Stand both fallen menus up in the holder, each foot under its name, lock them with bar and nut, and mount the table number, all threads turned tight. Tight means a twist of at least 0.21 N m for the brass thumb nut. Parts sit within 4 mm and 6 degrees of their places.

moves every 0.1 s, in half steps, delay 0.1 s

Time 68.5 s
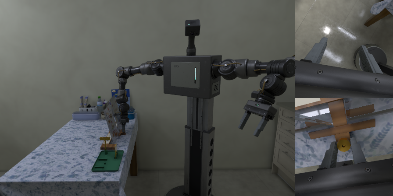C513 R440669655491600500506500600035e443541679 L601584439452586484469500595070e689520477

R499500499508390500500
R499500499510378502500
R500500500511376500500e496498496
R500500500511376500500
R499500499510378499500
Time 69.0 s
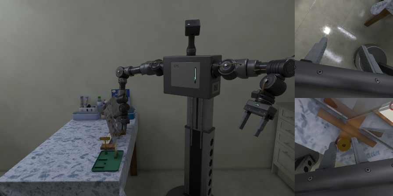C513 R440669655491600500425493566034e443541679 L601584439452586484469500595070e689520477

R501500501510378499500
R500500500511376500500
R500500500511378500500
R500500500511376500500
R500500500508392500485
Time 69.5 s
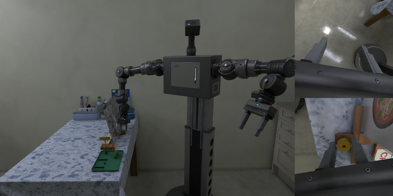C513 R440669655492600500405492468034e443541678 L601584439452586484469500595070e689520477

R500500500503470500500
R500500500494556500500
R500500500492610500500
R500500500490624501500e497498497
R500500500490624501500
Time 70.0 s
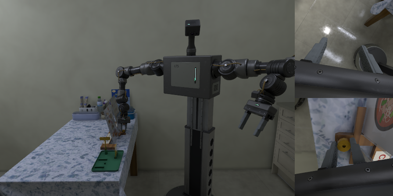C513 R440669655492600500404492472027e443541679 L601584439452586484469500595070e689520477

R500500500489624503500
R500500500489622500500
R500498500489622500500
R500498500489624500500
R500500500490622501500
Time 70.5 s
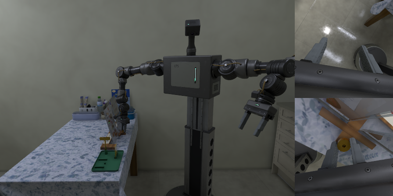C513 R440669655492600500435495576026e443541678 L601584439452586484469500595070e689520477

R500500500490622501490
R500500500490616501500
R500500500492578500500
R500500500496534498500
hold
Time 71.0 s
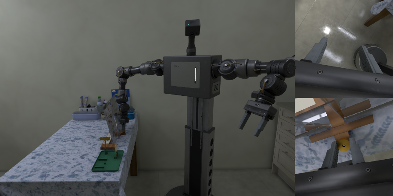C513 R440669655492600500515501599026e443541679 L601584439452586484469500595070e689520477

hold
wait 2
R500500500503454500510
R500500500507408502509
R500500500510378502500e496498496
R500500500511378500500
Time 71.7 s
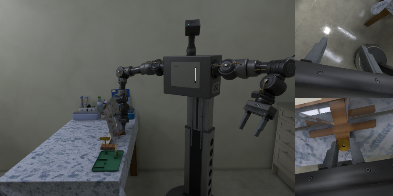C513 R440669655491600500487499599026e444541679 L601584439452586484469500595070e689520477

R499500499511376500500
R501500501513378499500
R501500501511378500500
R500500500510378499500
R500500500510376499500
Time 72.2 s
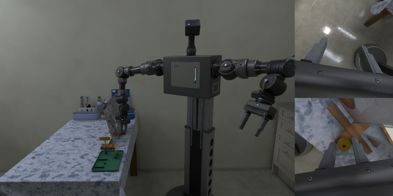C513 R440669655491600500413492549034e443541678 L601584439452586484469500595070e689520477

R500500500511378500500
R500500500511380500500
R500500500508394500484
R500500500503468500500
R501500501496554501500
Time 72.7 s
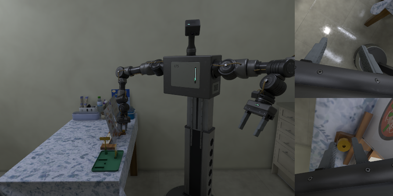C513 R440669655492600500418493444031e443541678 L601584439452586484469500595070e689520477

R500498500492610500500e496498496
R500498500489622500500
R500498500490622501500
R500498500489624503500
R501498501490624501500
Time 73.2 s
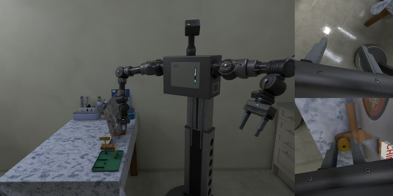C513 R440669655492600500401492513027e443541678 L601584439452586484469500595070e689520477

R501498501490622501500
R501498501489622500500
R501500501489622500500
R500500500489622500500
R500500500492608500510
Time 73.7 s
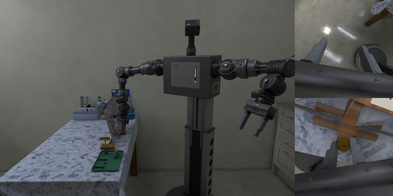C513 R440669655491600500462497592027e443541679 L601584439452586484469500595070e689520477

R500500500497532500507
R500500500504444499500
R500500500508390500500
R500500500508380500500
R501498499510376499500e496496496
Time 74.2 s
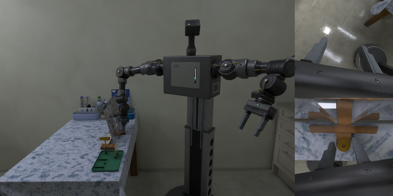C513 R440669655492600501468497595037e443541679 L601584439452586484469500595070e689520477

R500498500510378499500
R499500499511376500500
R501502501511378500500
R500500500511376500500
R500500500510378499500
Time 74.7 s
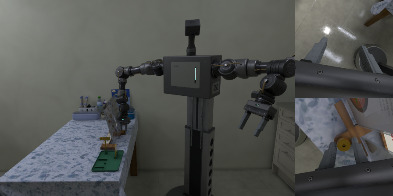C513 R440669655491600500402492519034e443541678 L601584439452586484469500595070e689520477

R500500500510378499500
R500500500508392500484
R500500500501470501500
R500500500496556501500
R500500500492610500500
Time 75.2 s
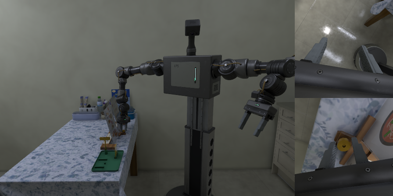C513 R440669655491600500420493440030e443541678 L601584439452586484469500595070e689520477

R500498500489620500500
R500498500487624501500
R500498500489624503500e497498497
R500498500490624501500
R500498500490624501500
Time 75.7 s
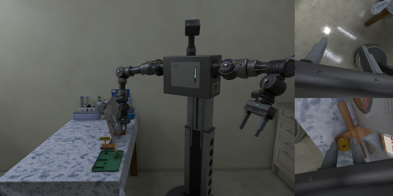C513 R440669655491600500406492534028e443541679 L601584439452586484469500595070e689520477

R500498500489624500500
R500498500489624500500
R500500500489622500500
R500500500490614501500
R500500500493578501500
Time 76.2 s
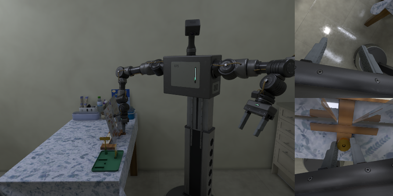C513 R440669655492600500482498598027e443541678 L601584439452586484469500595070e689520477

hold
hold
hold
R500500500503454500510
R500500500507408499507
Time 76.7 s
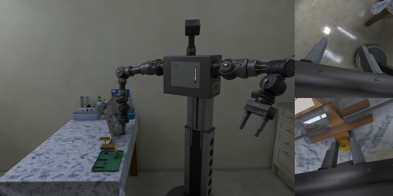C513 R440669655491600501516501599027e443541679 L601584439452586484469500595070e689520477

R500500500510380499500
R500500500510380499500
R500500500510378499500
R500500500511378500500
R501500501511378500500e496498496
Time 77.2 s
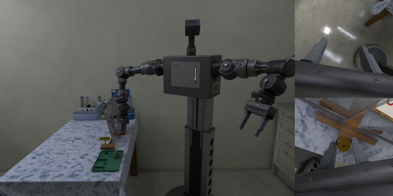C513 R440669655492600500432494573034e443541679 L601584439452586484469500595070e689520477

R501500499510376499500
R499498499510378499500
R500500500510376499500
R501500501511376500500
R501500501508392500484
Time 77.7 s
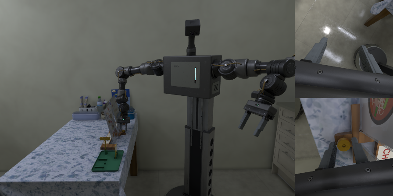C513 R440669655492600500403492479034e443541678 L601584439452586484469500595070e689520477

R500500500503470500500
R500500500494556500500
R500500500490610501500
R500500500490624501500
R500500500490624501500
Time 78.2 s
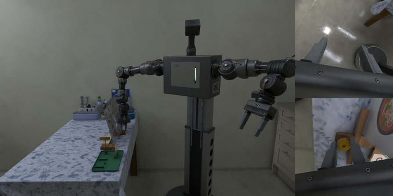C513 R440669655492600500404492472027e443541678 L601584439452586484469500595070e689520477

R500500500489622503500e497498497
R500500500489622503500
R500500500489622500500
R500500500489624500500
R500500500489622500500
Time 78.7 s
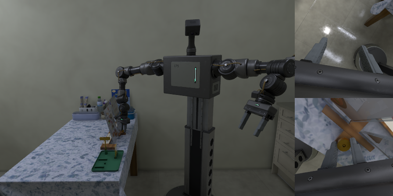C513 R440669655491600500428493569027e443541678 L601584439452586484469500595070e689520477

R500498500489622500500
R500498500492608500510
R500500500497532500507
R500500500503444500500
R500500500508390500500
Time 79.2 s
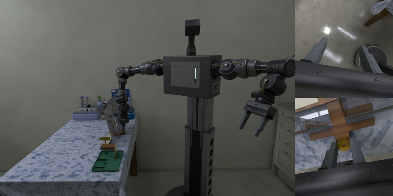C513 R440669655492600501503499600034e443541678 L601584439452586484469500595070e689520477

R500498500510378499500
R500500500510376499500
R500500500510376499500
R500500500511376500500e494498494
R501500499511376500500
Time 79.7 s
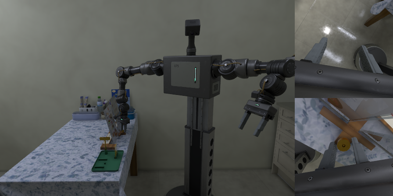C513 R440669655492600500419493558034e443541679 L601584439452586484469500595070e689520477

R499500499510378502500
R501500501510378499500
R501500501510378499500
R500500500508392500484
R500500500503470500500
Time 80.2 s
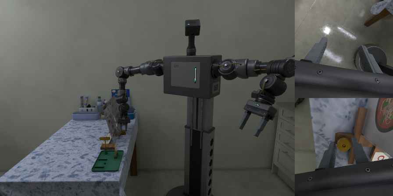C513 R440669655492600500409493459034e443541678 L601584439452586484469500595070e689520477

R500498500496556501500
R500498500492610500500
R500498500490622501500
R500498500489624503500
R500498500489622503500
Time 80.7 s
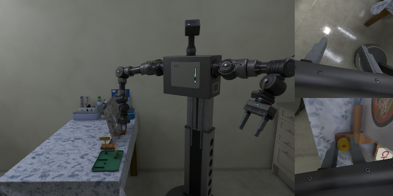C513 R440669655492600501401492493027e443541678 L601584439452586484469500595070e689520477

R500498500490622501500
R500498500489622500500
R500498500489624500500e497498497
R500500500490624501500
R500500500490622501500
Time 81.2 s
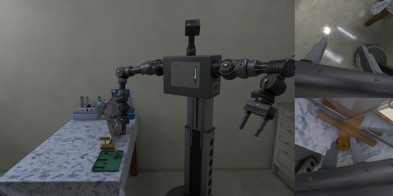C513 R440669655492600500444495583027e443541679 L601584439452586484469500595070e689520477

R500500500490616501500
R500500500492576500500
R500500500496534498500
hold
hold
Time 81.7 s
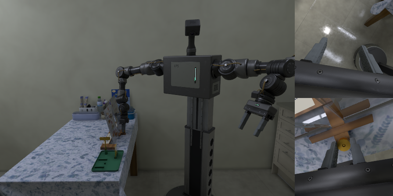C513 R440669655492600501516501599027e443541678 L601584439452586484469500595070e689520477

R500500500503454500510
R500500500507408502507
R500500500508380500500
R500500500511378500500
R500500500511378500500
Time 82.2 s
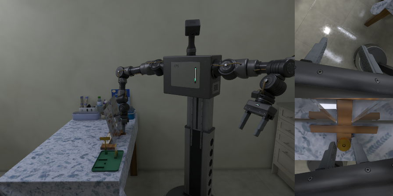C513 R440669655491600500468497595034e443541679 L601584439452586484469500595070e689520477

R503500500511378500500
R501500501510378499500
R500498500511378500500
R499498501511378500500e494498494
R500500500511378500500
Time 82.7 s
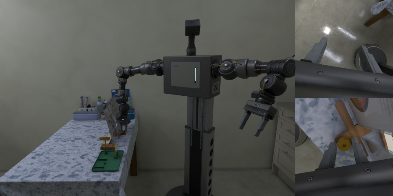C513 R440669655491600500402492520034e443541679 L601584439452586484469500595070e689520477

R499500499510376499500
R501500501510392499485
R500500500503468500500
R500500500496556501500
R500500500490610501500
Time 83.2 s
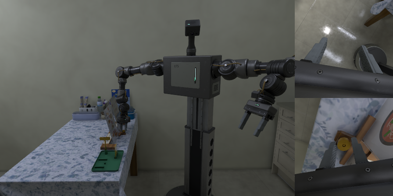C513 R440669655492600500420493440028e443540678 L601584439452586484469500595070e689520477

R500500500489622500500
R500500500489624500500
R500500500490624501500
R500500500490622501500
R500500500490622501500
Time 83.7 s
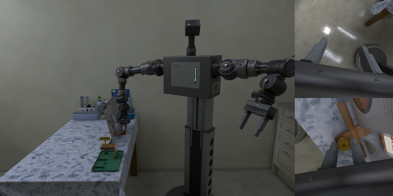C513 R440669655492600500406492534028e443541678 L601584439452586484469500595070e689520477

R500500500490624501500
R500500500490624501500
R500500500489622500500
R500500500489608500510
R500500500496530501507e496496496
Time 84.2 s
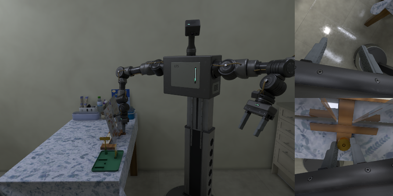C513 R440669655492600501482498598027e443541679 L601584439452586484469500595070e689520477

R500500500504444502500
R499500499508390500500
R501500501510378499500
R500500500510376499500
R500500500511378500500
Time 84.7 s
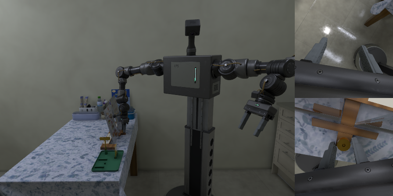C513 R440669655491600500449496586034e443541678 L601584439452586484469500595070e689520477

R500500500511378500500
R500500500511378500500
R500500500510376499500
R500500500510378499500
R500498500511378500500
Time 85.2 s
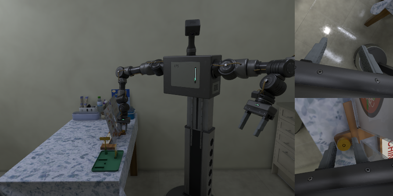C513 R440669655492600500400492499034e443541678 L601584439452586484469500595070e689520477

R500498500508394500484
R500500500503470500500
R500500500494556500500
R500500500490608501500
R500500500490622501500e496498496
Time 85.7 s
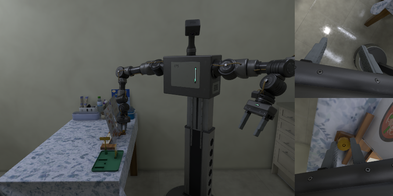C513 R440669655492600500412493453027e443541679 L601584439452586484469500595070e689520477

R500500500490624501500
R500500500489622500500
R500500500487622501490
R500500500490624501500
R500500500490624501500
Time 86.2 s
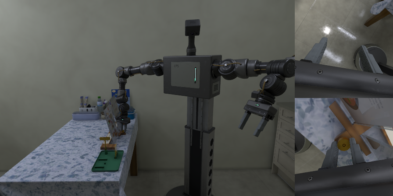C513 R440669655492600500415493552026e443540678 L601584439452586484469500595070e689520477

R500500500490622501500
R500500500489620500500
R500500500489614500500
R500500500492576500500
R500500500496536501500
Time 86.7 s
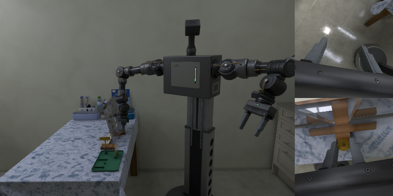C513 R440669655492600501500499600026e443541679 L601584439452586484469500595070e689520477

hold
hold
hold
R500500500503454500510
R500500500507408499509
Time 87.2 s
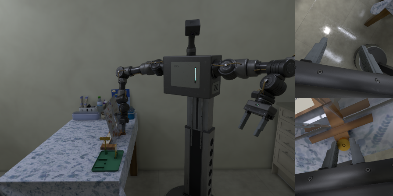C513 R440669655491600501515501599025e443541679 L601584439452586484469500595070e689520477

R500500500510380499500
R500500500510378499500
R500500500510378499500e496498496
R500500500510376502500
R499498499510376502500
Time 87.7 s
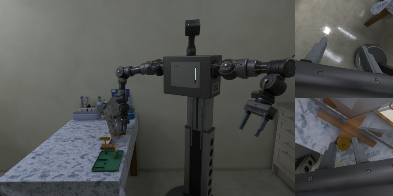C513 R440669655492600500425494566034e443541679 L601584439452586484469500595070e689520477

R501500501511376500500
R500500500511378500500
R500500500511376500500
R500500500510378499500
R500500500510394499484
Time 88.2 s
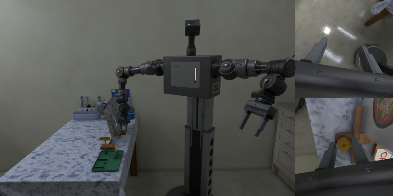C513 R440669655491600500403491478034e443541678 L601584439452586484469500595070e689520477

R500500500503470500500
R500500500496556501500
R500500500490610501500
R500500500489622500500e497498497
R500500500489622500500
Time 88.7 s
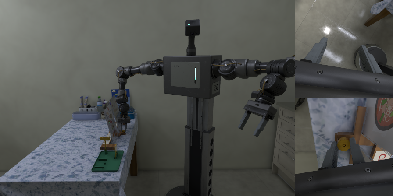C513 R440669655491600500402492483026e443541679 L601584439452586484469500595070e689520477

R500500500490622501490
R500498500490622501500
R500498500490624501500
R500498500489622500500
R500500500490622501500
